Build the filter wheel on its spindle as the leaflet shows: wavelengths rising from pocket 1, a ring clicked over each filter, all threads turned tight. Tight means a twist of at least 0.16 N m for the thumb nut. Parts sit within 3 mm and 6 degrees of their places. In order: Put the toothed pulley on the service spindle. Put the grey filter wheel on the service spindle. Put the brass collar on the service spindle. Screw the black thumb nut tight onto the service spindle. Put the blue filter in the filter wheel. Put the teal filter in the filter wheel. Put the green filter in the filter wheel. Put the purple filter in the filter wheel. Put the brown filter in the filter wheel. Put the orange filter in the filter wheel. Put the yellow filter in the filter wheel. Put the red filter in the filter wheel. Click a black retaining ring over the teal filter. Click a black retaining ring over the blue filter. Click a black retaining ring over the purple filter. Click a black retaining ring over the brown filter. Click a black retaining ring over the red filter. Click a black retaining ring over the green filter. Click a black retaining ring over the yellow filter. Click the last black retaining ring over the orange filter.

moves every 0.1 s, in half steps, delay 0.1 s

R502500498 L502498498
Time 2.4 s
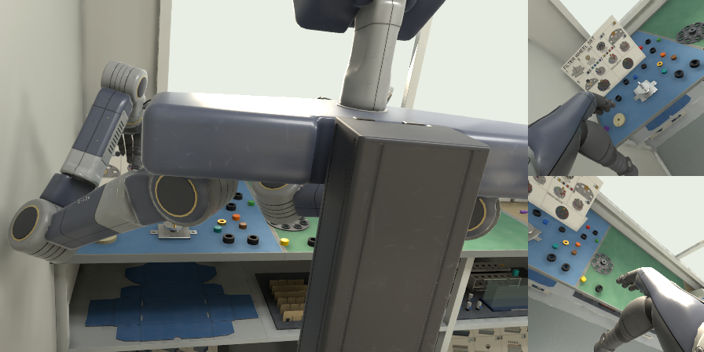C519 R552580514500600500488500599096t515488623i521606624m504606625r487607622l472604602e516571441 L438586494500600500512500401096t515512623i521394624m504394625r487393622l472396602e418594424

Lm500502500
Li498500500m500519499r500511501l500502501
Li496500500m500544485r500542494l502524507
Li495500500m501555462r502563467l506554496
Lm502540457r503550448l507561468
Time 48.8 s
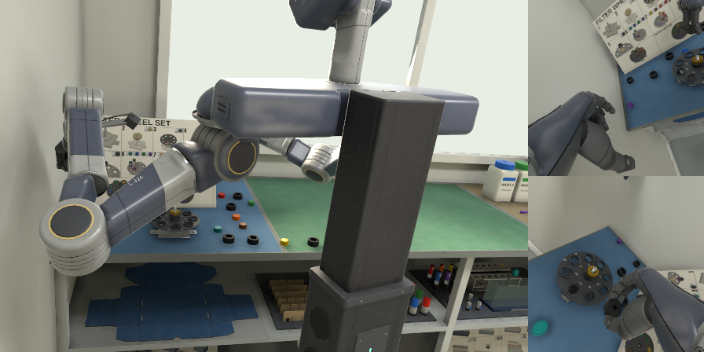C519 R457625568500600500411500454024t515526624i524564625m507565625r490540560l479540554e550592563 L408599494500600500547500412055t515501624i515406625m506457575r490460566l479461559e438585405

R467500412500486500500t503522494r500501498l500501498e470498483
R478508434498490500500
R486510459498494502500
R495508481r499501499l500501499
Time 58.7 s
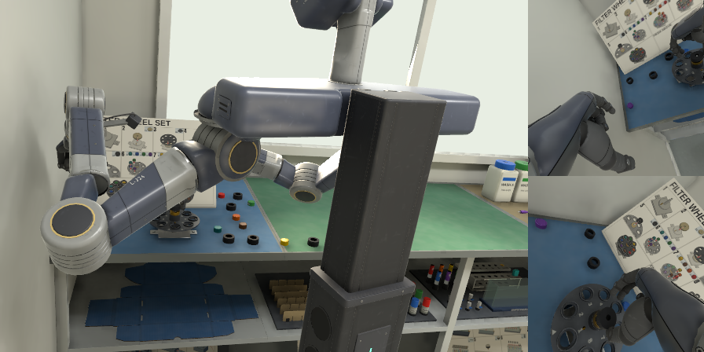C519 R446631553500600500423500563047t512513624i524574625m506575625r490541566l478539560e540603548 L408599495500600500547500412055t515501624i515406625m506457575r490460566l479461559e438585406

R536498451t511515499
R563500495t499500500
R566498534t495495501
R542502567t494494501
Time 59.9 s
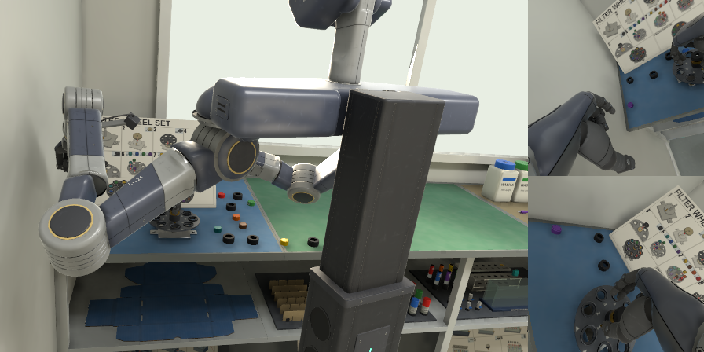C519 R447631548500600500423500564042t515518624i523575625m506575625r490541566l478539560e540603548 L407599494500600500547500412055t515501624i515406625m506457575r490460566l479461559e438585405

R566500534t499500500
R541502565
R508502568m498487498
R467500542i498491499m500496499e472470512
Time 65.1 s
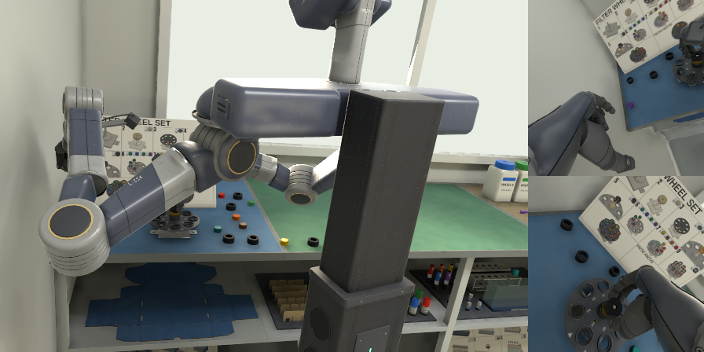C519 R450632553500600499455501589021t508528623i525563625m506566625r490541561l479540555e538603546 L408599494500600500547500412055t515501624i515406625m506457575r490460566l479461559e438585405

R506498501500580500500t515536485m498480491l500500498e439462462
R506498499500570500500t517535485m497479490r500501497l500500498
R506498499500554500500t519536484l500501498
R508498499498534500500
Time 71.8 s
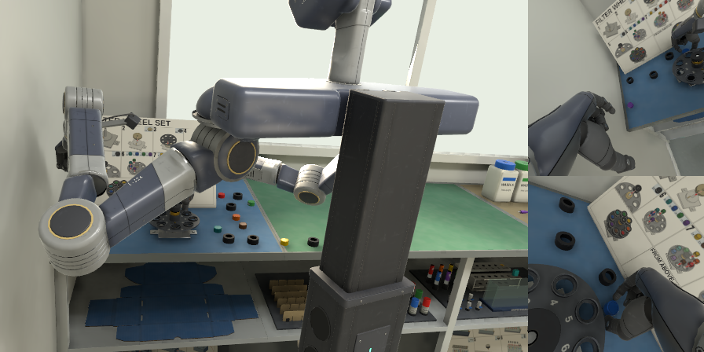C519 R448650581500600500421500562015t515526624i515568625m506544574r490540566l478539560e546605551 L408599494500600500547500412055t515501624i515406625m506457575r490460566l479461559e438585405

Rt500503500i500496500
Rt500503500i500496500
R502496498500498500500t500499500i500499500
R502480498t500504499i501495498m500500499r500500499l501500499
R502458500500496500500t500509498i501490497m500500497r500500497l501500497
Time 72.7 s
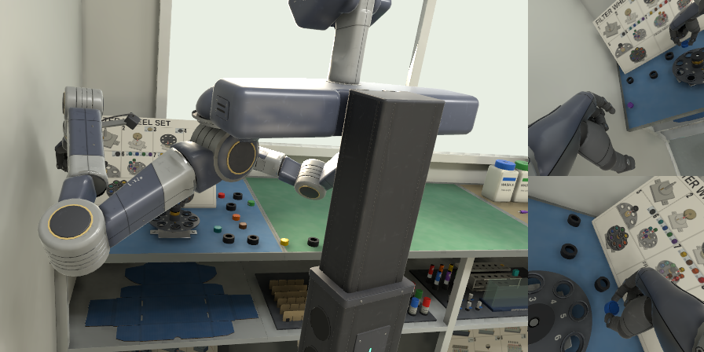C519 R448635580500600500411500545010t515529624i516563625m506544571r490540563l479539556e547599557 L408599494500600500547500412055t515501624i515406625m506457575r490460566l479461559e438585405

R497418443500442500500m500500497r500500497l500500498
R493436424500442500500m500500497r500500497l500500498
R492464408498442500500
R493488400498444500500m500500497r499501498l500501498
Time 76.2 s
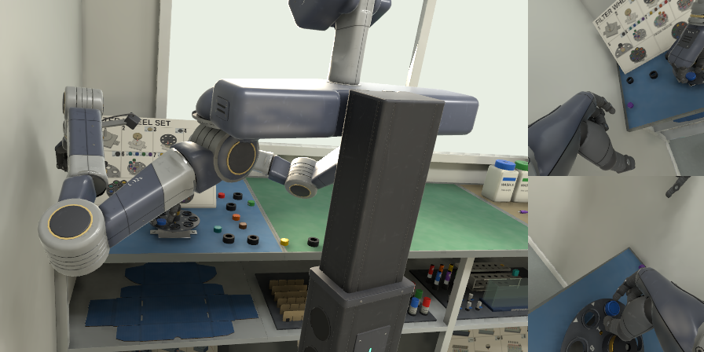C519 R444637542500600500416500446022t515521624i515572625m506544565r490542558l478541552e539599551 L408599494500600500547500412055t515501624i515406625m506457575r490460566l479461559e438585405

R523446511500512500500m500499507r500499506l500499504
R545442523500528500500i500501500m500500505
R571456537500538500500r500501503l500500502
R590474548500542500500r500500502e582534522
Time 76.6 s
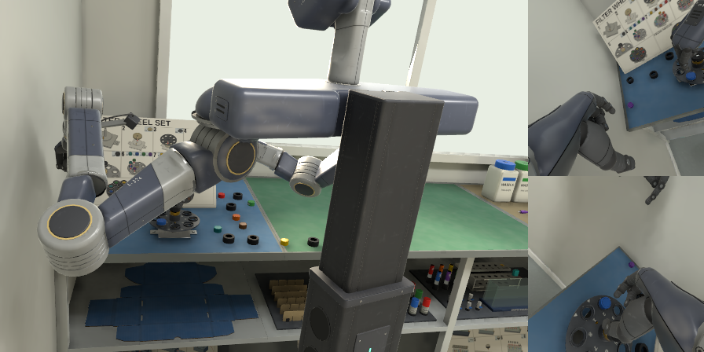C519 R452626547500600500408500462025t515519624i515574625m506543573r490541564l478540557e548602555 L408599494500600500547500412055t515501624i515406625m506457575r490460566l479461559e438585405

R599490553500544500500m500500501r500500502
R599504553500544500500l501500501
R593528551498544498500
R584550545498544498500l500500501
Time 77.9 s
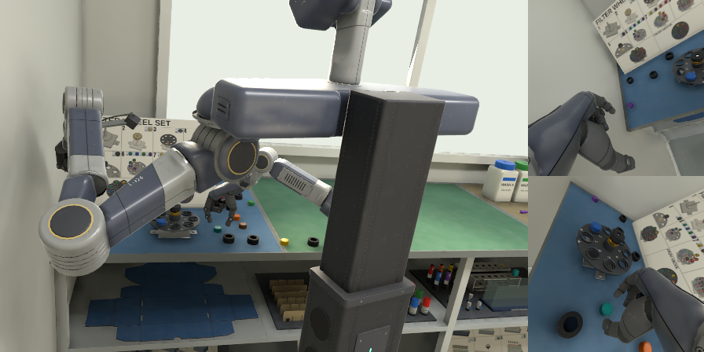C519 R482644563500600500402500522025t515519624i515575625m506543574r490541566l478539560e577623542 L408599495500600500547500412055t515501624i515406625m506457575r490460566l479461559e438585406

R502510498t500505500
R502522500i500496500
R502524500t500504500i500496500
R502518500t500503500i500496500
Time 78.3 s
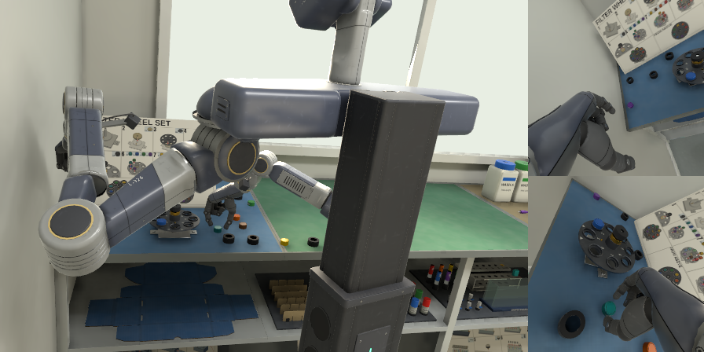C519 R482648563500600500402500522018t515524624i515570625m506543574r490541566l478539560e577624540 L408599494500600500547500412055t515501624i515406625m506457575r490460566l479461559e438585406

R502510498t500503500i500496500
Rt500503500i500496500
Rt500504500i500496500
Rt500504500i500495500
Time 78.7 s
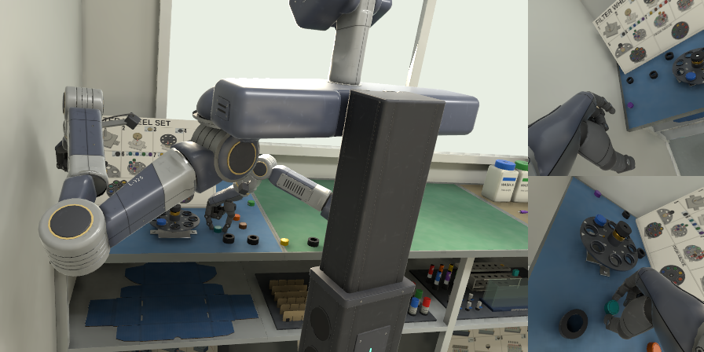C519 R482650563500600500402500522012t515527624i515565625m506543574r490541566l478539560e578625539 L408599494500600500547500412055t515501624i515406625m506457575r490460566l479461559e438585406

Rt500499500i500497500
R502494500t500504499i500496499
R502476500t500509497i501491497m500500497r500500498l501501498e497488518
R500450498t501514496i502489496r500500497
R496422497m500500497l501501497
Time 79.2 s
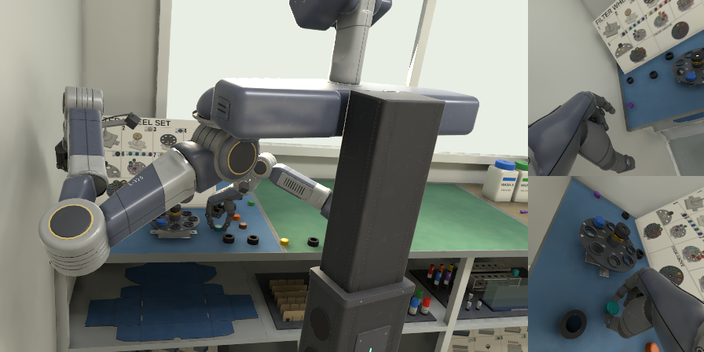C519 R482646563500600500402500522010t515528624i515563625m507543572r490541565l479539558e577622542 L408599494500600500547500412055t515501624i515406625m506457575r490460566l479461559e438585405

R485400494i502488497m500500497r500500497
R462396486t501512497m500500497r500500497l500500498
R435404478m500500497l500500498
R407432472m500500497r500500497l500500498
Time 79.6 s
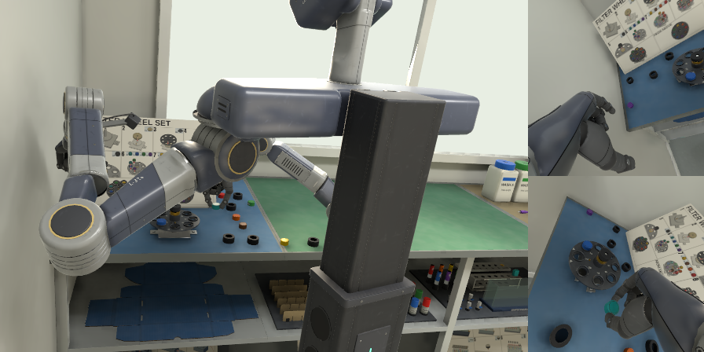C519 R475626561500600500402500522010t515529624i516563625m507544569r490541561l479540555e565612554 L408599495500600500547500412055t515501624i515406625m506457575r490460566l479461559e438585405

R390462467
R384490462m500500497r500501497l500501498e407446500
R386514465
R405542472
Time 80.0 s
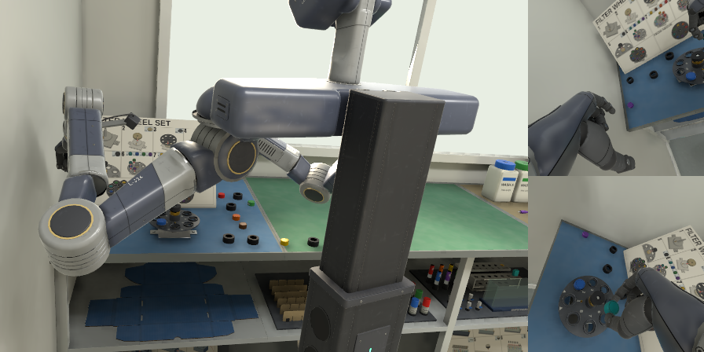C519 R451619554501600500402501522010t515529624i516563625m507544565r490541558l478541553e544600554 L408599494500600500547500412055t515501624i515406625m506457575r490460566l479461559e438585405

R431562477m500501498r500501498l500501498
R463564488
R490554499
R502532500
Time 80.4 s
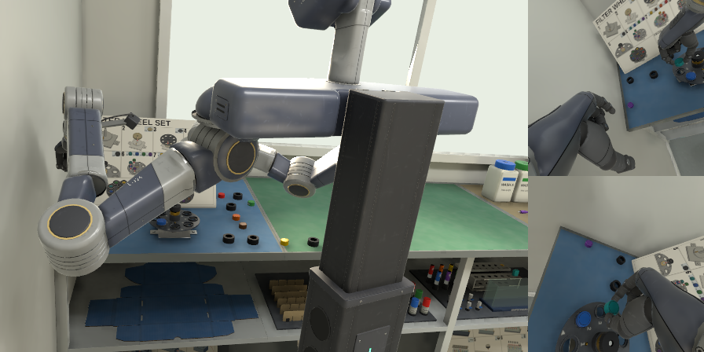C519 R437631550501600500402501522010t515529624i516563625m507545563r490542556l478542551e539601549 L408599494500600500547500412055t515501624i515406625m506457575r490460566l479461559e438585405

R504512501
hold
hold
hold
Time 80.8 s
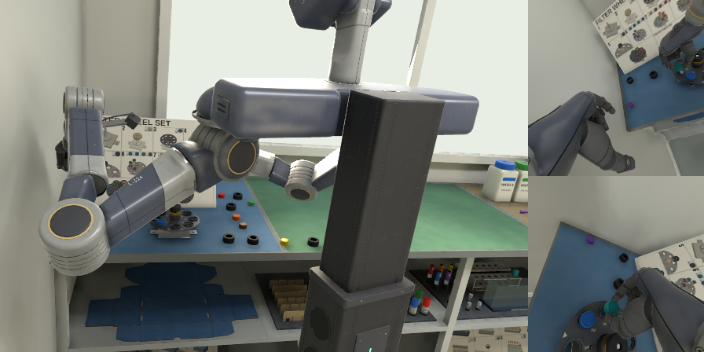C519 R437634550500600500402500522010t515529624i516563625m507545563r490542556l478542551e539601549 L408599494500600500547500412055t515501624i515406625m506457575r490460566l479461559e438585405

hold
R504508501
R504516501
R502518500
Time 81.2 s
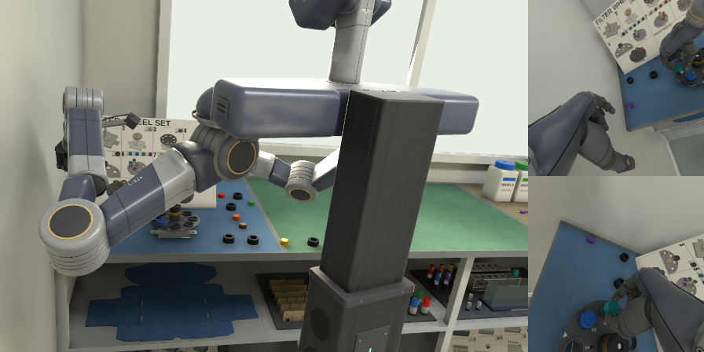C519 R438636550500600500402500522010t515529624i516563625m507545563r490542556l478542551e539602548 L408599494500600500547500412055t515501624i515406625m506457575r490460566l479461559e438585405

R502512500
R502510498
R502508498
R502504498
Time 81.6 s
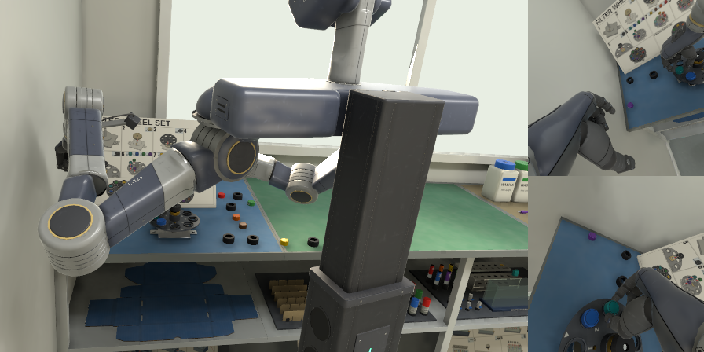C519 R437638550500600500402500522010t515529624i516563625m507545563r490542556l478542551e540603548 L408599494500600500547500412055t515501624i515406625m506457575r490460566l479461559e438585405

R504502499
hold
hold
R502500500500502500500t502509498i501491497r500501500
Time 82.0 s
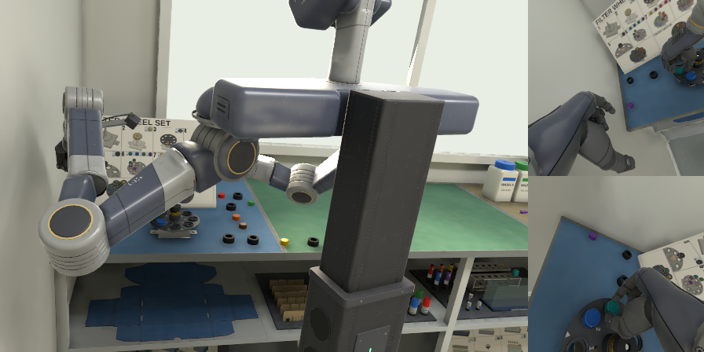C519 R437639550500600500402500522010t515529624i516563625m507545563r490542556l478542551e540603548 L408599494500600500547500412055t515501624i515406625m506457575r490460566l479461559e438585405

Rt500503499i500497499
R502498498t500499500i500501500r500499500
R504498499500502500500t500498500i500502500r500499500
R502496500t500497500i500503500
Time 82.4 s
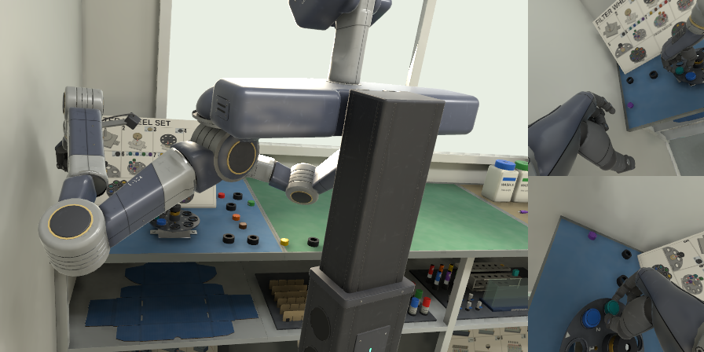C519 R437639550500600500403500523013t515527624i515565626m507545563r490542556l478542551e540603548 L408599494500600500547500412055t515501624i515406625m506457575r490460566l479461559e438585405

R502492500t500496500i500504500
R502476498t500492500i500509500m500499505r500499502l500498504
R506456501t500494500m500498507r500499506l500499503
R518434515500506500500m500499508l501498506e499478520
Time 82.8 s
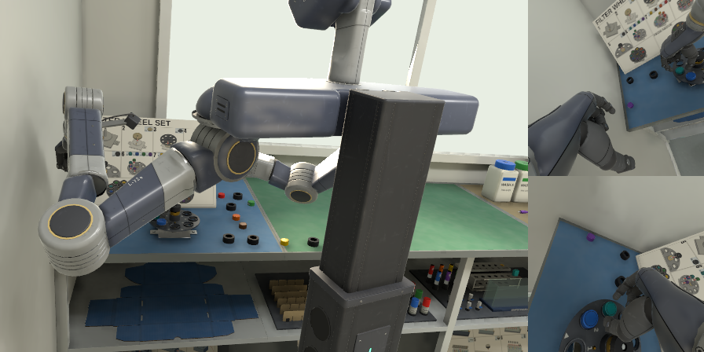C519 R438634551500600500403500524023t515520624i515573625m507543567r491541558l478540553e539602548 L408599494500600500547500412055t515501624i515406625m506457575r490460566l479461559e438585405

R534422531500514500500m499500506l501500503e508478528
R556432555500520500500r500500502l500500503e525488532
R573450576500522500500m500501502r500500502l500500502
R584472586500524500500
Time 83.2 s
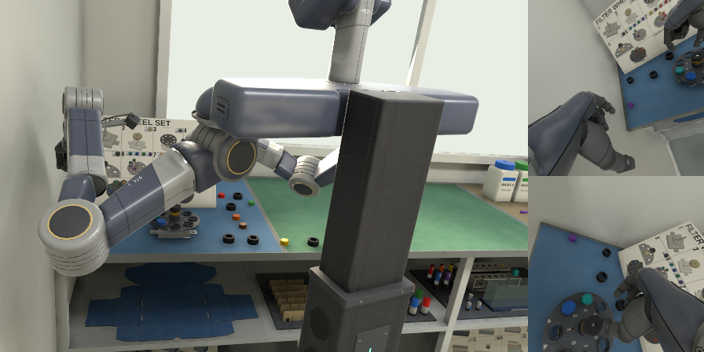C519 R448620562500600500407500536025t515519624i515575625m506543573r490541563l478540557e545600555 L408599494500600500547500412055t515501624i515406625m506457575r490460566l479461559e438585405

R586486588500524500500m500500501r500500502
R586494588500522498500r500500502l500500501
R586496588500522498500
R586498588500524500500r500500501e556510517
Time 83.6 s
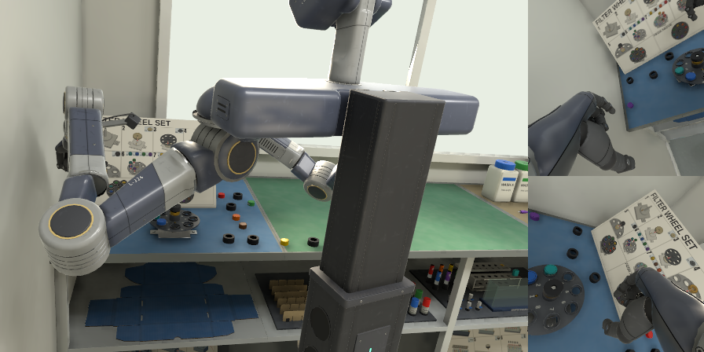C519 R467618582500600500415500552025t515519624i515575625m506543574r490541565l478540559e558604559 L408599494500600500547500412055t515501624i515406625m506457575r490460566l479461559e438585405

R588500588500524500500l501499501e554506514
R588500588500522498500
R586502588500522498500
R586512588500524500500
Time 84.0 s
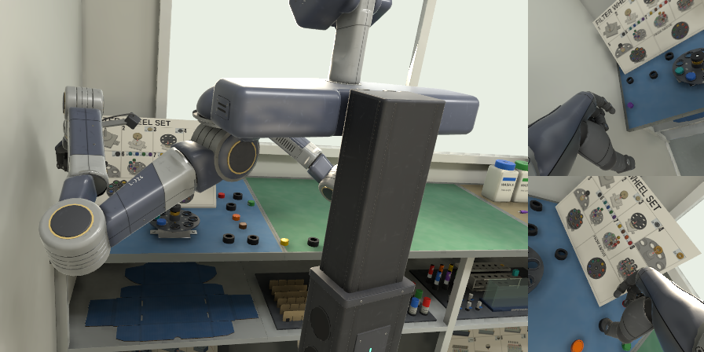C519 R485618601500600500425500566025t515519624i515575625m506543574r490541566l479539560e569605561 L408599495500600500547500412055t515501624i515406625m506457575r490460566l479461559e438585405

R584524586500524500500
R577544578502522500500
R566564569502522500500e534520487
R549580548500522500500e525522482
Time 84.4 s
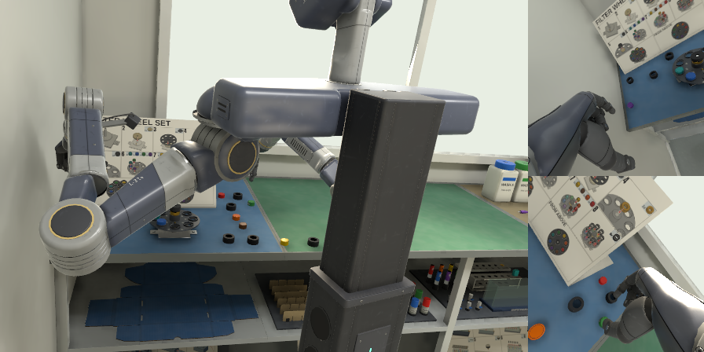C519 R502628619500600500438500578025t515519624i515575625m506543574r491541566l479539560e577609559 L408599494500600500547500412055t515501624i515406625m506457575r490460566l479461559e438585405

R530584529500518500500
R514570512502512500500
R506550501502508500500
R502526498
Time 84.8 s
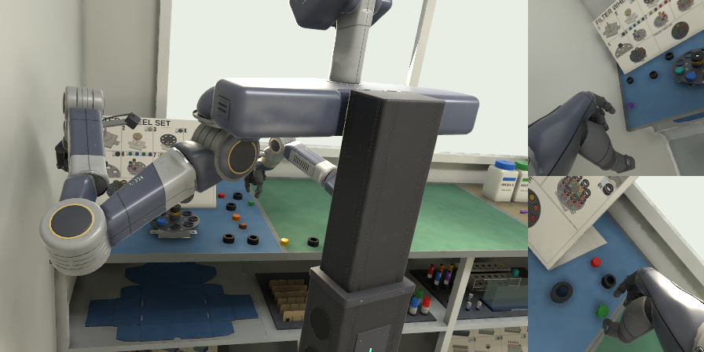C519 R506643623500600500446500584025t515519624i515575625m506543574r491541566l479539560e579614554 L408599495500600500547500412055t515501624i515406625m506457575r490460566l479461559e438585405

R500508498
hold
hold
R502510498t500503501i500496500
R500522498t500504501i500495500
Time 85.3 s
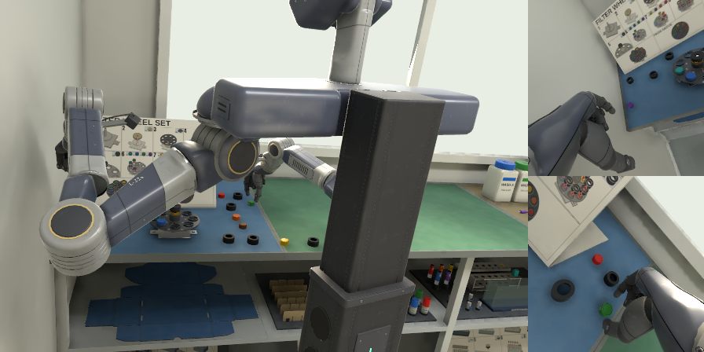C519 R506645623500600500447500585025t515519624i515575625m506543574r491541566l479539560e579615553 L408599495500600500547500412055t515501624i515406625m506457575r490460566l479461559e438585405

R500524498t500504500i500495500
R502518498t500505500i500495500
R504510499t500505500i500495500
Rt500504500i500495500
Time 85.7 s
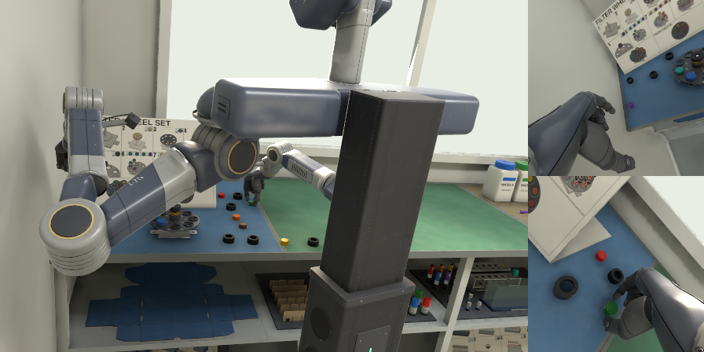C519 R505649622500600500447500585016t515524624i516569626m506543574r491541566l479539560e579616552 L408599495500600500547500412055t515501624i515406625m506457575r490460566l479461559e438585405

Rt500505500i500495500
Rt500505500i500495500
Rt500501500i500499500
R502494498t500505498i500494498l500500499
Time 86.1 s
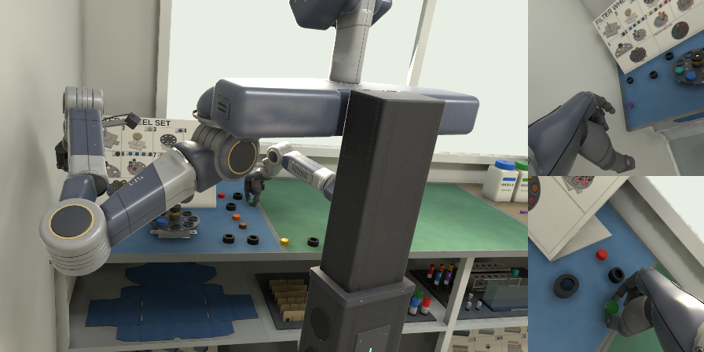C519 R506650622500600500447500585011t515528625i516565626m506543574r491541566l479539560e579616552 L408599494500600500547500412055t515501624i515406625m506457575r490460566l479461559e438585405

R502478498t501510497i501490497m500500497r499500497l500500498
R500454498t501513496i502487496l501500497
R491430491m500500497r500500497
R481416479t501513497i502487496m500500497r500500497l501501497
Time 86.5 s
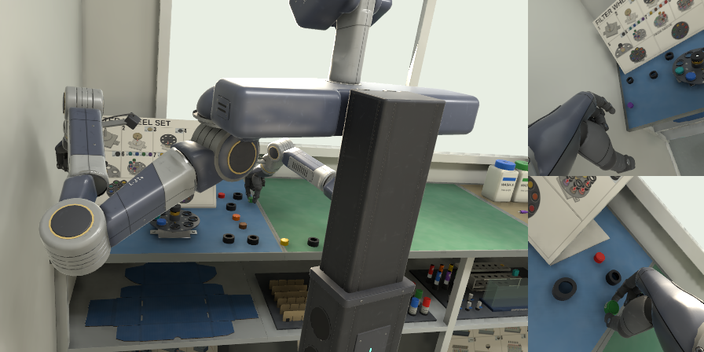C519 R505643622500600500447500585009t515529624i516564625m506543571r490540563l479539557e578614554 L408599495500600500547500412055t515501624i515406625m506457575r490460566l479461559e438585405

R460418460m500500497e473472528
R438430440m500500497r500500497l500500498e462472525
R424452426m500500497r500501497l500500498e450478513
R417472419e443484503
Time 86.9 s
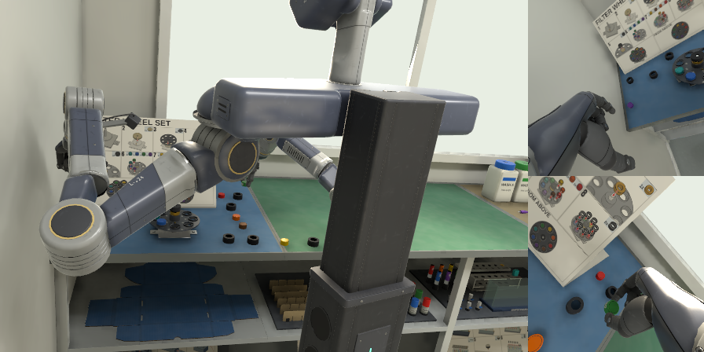C519 R494627612500600500447500585009t515529624i516564625m506544568r490540560l479539555e571609558 L408599495500600500547500412055t515501624i515406625m506457575r490460566l479461559e438585405

R414488416m500500497r500501497l500501498e440486497
R416494416
R418498417
R416500416m500501498r499501499l500501499
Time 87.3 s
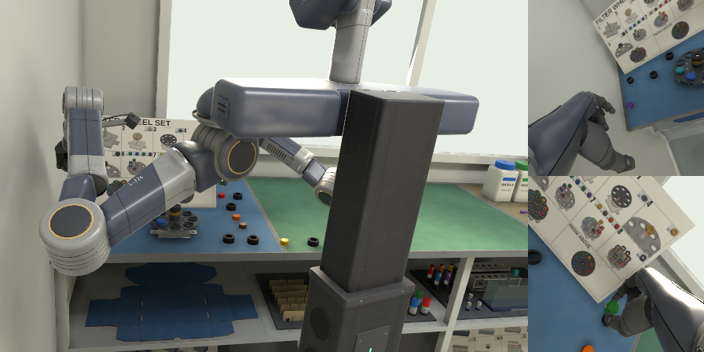C519 R475624594500600500447500585009t515529624i516564625m506544565r490541557l479540552e558606557 L408599494500600500547500412055t515501624i515406625m506457575r490460566l479461559e438585405

R415500418
R415500418
R416504416e427470475
R417508419
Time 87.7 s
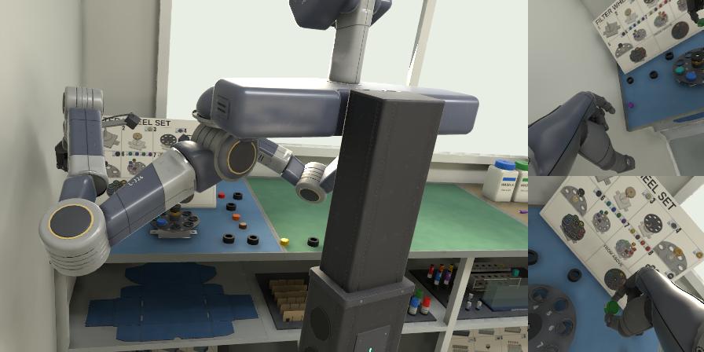C519 R456625576500600500447500585010t515529624i516564625m506545563r490542556l478541551e542601551 L408599494500600500547500412055t515501624i515406625m506457575r490460566l479461559e438585405

R426516428
R439526438
R463534462
R486534484
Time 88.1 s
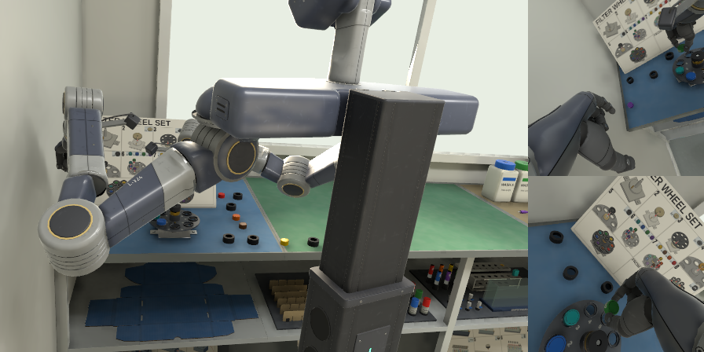C519 R440630561500600500447500585010t515529624i516564625m506545563r490542556l478541551e531598544 L408599494500600500547500412055t515501624i515406625m506457575r490460566l479461559e438585405

R501522496
R502506498
hold
hold
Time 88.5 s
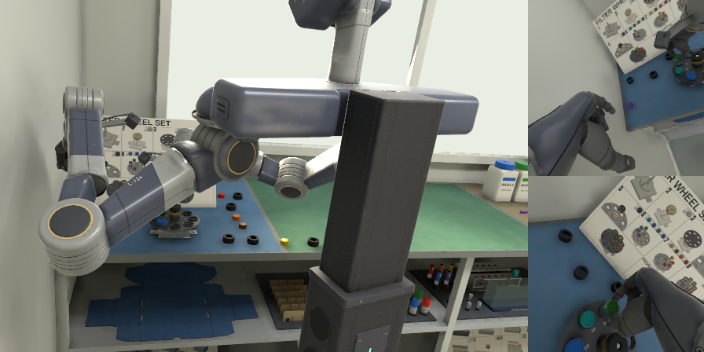C519 R439634560500600500447500585010t515529624i516564625m506545563r490542556l478541551e531598543 L408599495500600500547500412055t515501624i515406625m506457575r490460566l479461559e438585405

R504506499
R504514499
R504516501
R504514501
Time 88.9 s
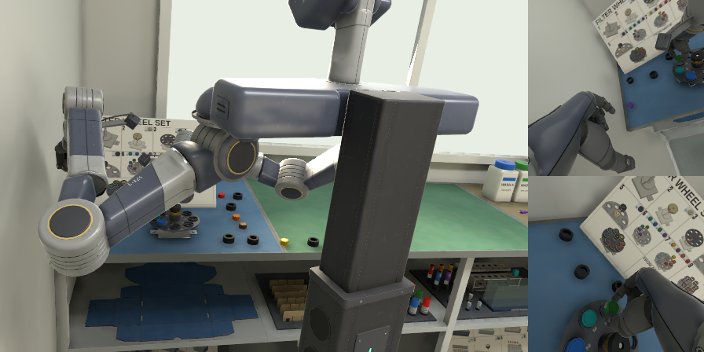C519 R439636560500600500447500585010t515529624i516564625m506545563r490542556l478541551e532599543 L408599494500600500547500412055t515501624i515406625m506457575r490460566l479461559e438585405

R502510498
R502508498
R502504498
R504502499
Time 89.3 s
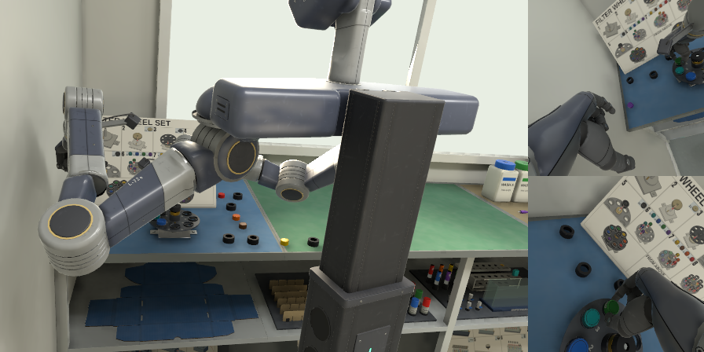C519 R439638560500600500447500585010t515529624i516564625m506545563r490542556l478541551e532600542 L408599494500600500547500412055t515501624i515406625m506457575r490460566l479461559e438585405

hold
R502500500
hold
R502498498
Rt501510497i501490497 Lt500496500i500504500
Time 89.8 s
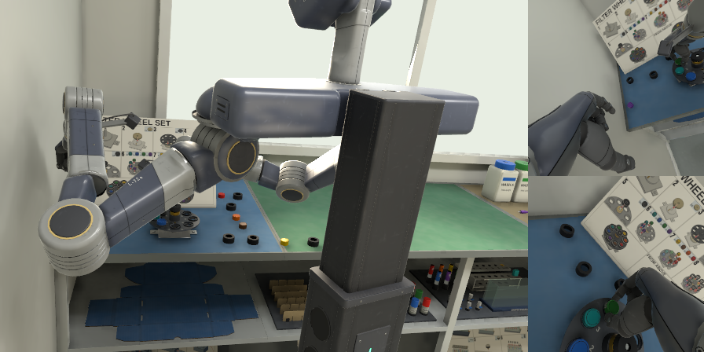C519 R439639560500600500447500585010t515529624i516564625m506545563r490542556l478541551e532600542 L408599494500600500547500412055t515501624i515406625m506457575r490460566l479461559e438585405

R504498499500502500500t500503499i500497499 Lt500489500i500511500
Rt500499500i500501500 Lt500489500i500511500
R502498500500502500500t500498500i500502500 Lt500489500i500511500
Rt500497500i500503500 Lt500490500i500510500
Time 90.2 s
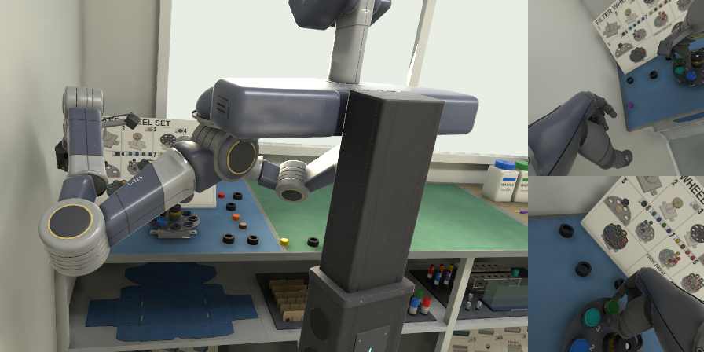C519 R439639560500600500448500585013t515527624i515566625m506545563r490542556l478541551e532600542 L408599494500600500547500412037t515489625i515418626m506457575r490460566l479461559e438585405

Rt500496500i500504500 Lt500492500i500505500
R504492499t500492500i500508500m500499505r500500503l500499502 Lt500498500i500504500
R504474499i500507500m500498507r500499504l501498506 Lt500498500
R508456501500498500500m500499508r500498507 Lt500498499i500506499m500500499
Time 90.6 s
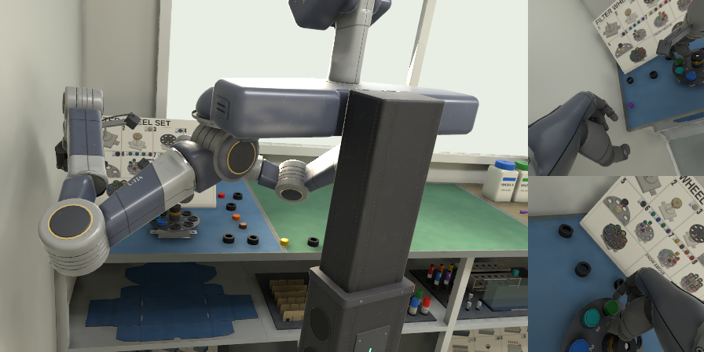C519 R439636560500600500448500585023t515521624i515573625m506543567r490542559l478540554e531600542 L408599494500600500547500412027t515483625i515425626m506457574r490460566l479461559e438585405

R534442505m500500506l500500503e515494524 Lt500498500i500501500m500499500
R563436512m500501504r500499505l500500502e535506534
R594446520500502500500r500500502l500500502e555522535
R614458523r500500502e568534531
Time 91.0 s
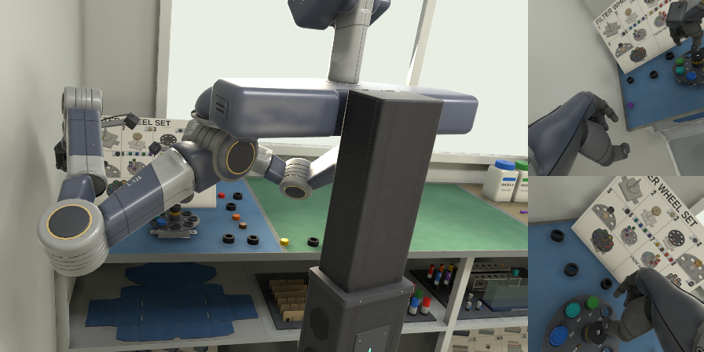C519 R451624563500600500448499585025t516519624i515575625m506544573r490540565l478539558e539601549 L408599494500600500547500412025t515481625i515425626m506456574r490460566l479461559e438585405

R622468524498502498500m500500501l501500501e575538525
R622474524e576536518
R620480524e579534510
R622482524500502498500e578534504 L500502500500500502500
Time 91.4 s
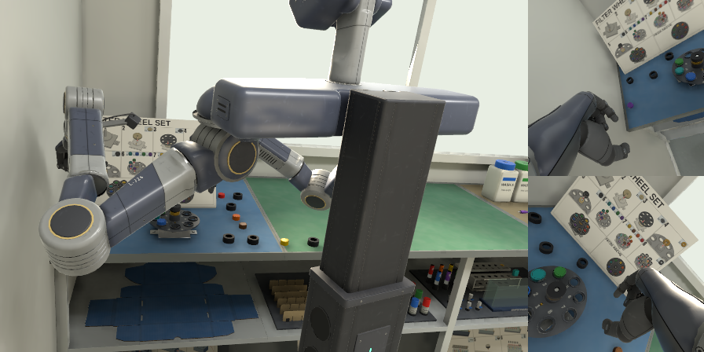C519 R477618569500600500448500586025t515519624i515575625m506544574r490540566l479539559e556610552 L408599495500600500547500412025t515481625i515425626m506456574r490460566l479461559e438585405

R624480525e577532498 L496512512497500508500e493518517
R624480525e576528493 L490526527494502513500e485530534
R624480525500502500500e574524489 L484544542489502519500e480524539
R624482525 L476558553486500524500
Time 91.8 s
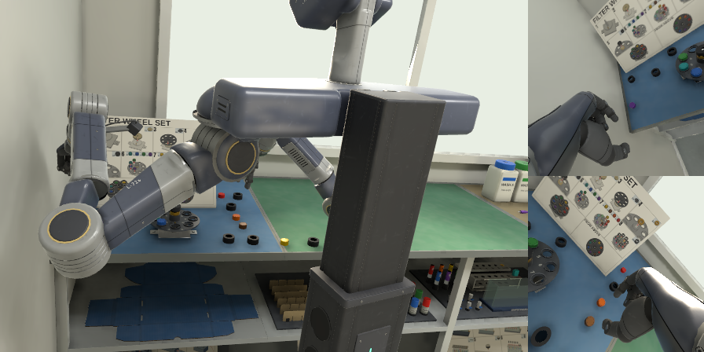C519 R503614574499600500450499586025t515519624i515575625m506544574r490540566l479539559e573616551 L405605500491600495546500411025t515481625i515425626m506456574r490460566l479461559e436590411

R624482525498502498500 L473566559485500530500
R622480524 L470570562485500532500
R621480526 L470570564485502532500
R623480527500502500500 L470572564485502532500e474514563
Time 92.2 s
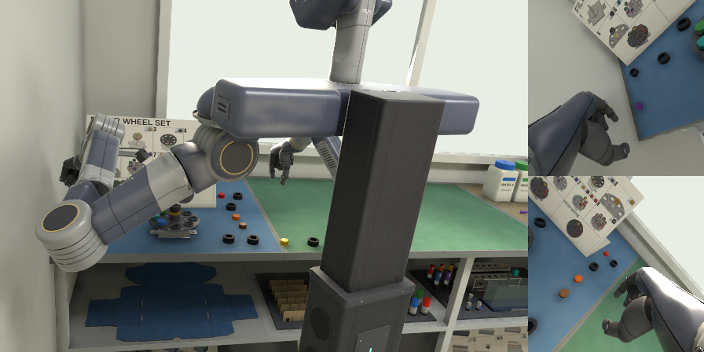C519 R529609579500600500450500587025t515519624i515575625m506544574r490540566l479539559e587620545 L397620513470594484546500411025t515481625i515425626m506456574r490460566l479461559e430593423

R624480525 L470574564485500532500e478514567
R622480522500502498500 L470572562485500530500
R620480524e556494488 L471568558488502525500
R620480524e568486492 L474564549494502515500
